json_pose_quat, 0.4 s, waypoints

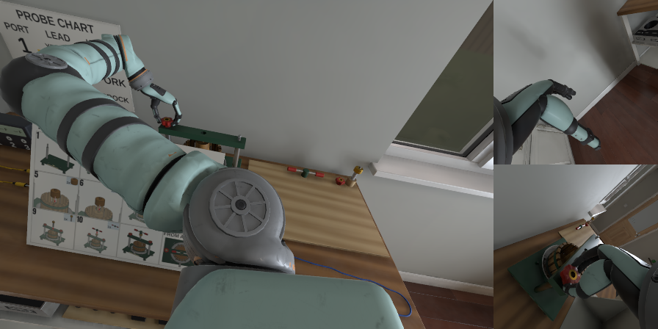R 331 -654 1006, 0 0 -100, -99 -14 0, 28, tips 10 19 104, 18 61 105, 4 59 105. L 396 398 1072, 0 0 -100, -100 0 0, 81, tips 13 10 103, 18 -89 104, 3 -89 105. Base. Head -85 38. Camera 88 -85 1343, -4 -79 -62, -98 -9 17
{"right": {"position": [0.331, -0.654, 1.006], "rotation": [0.000, 0.755, -0.655, 0.002], "gripper": 0.028, "thumb": [0.010, 0.019, 0.104], "index": [0.018, 0.061, 0.105], "middle": [0.004, 0.059, 0.105]}, "left": {"position": [0.396, 0.398, 1.072], "rotation": [0.002, 0.707, -0.707, 0.000], "gripper": 0.081, "thumb": [0.013, 0.010, 0.103], "index": [0.018, -0.089, 0.104], "middle": [0.003, -0.089, 0.105]}, "base": [0.000, 0.000, 0.000], "head": [-1.483, 0.663]}

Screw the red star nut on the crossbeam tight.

{"right": {"position": [0.331, -0.656, 1.007], "rotation": [0.001, 0.720, -0.694, 0.002], "gripper": 0.032, "thumb": [0.011, 0.016, 0.104], "index": [0.018, 0.064, 0.105], "middle": [0.003, 0.062, 0.105]}, "left": {"position": [0.396, 0.397, 1.072], "rotation": [0.001, 0.707, -0.707, 0.000]}, "head": [-1.482, 0.663]}
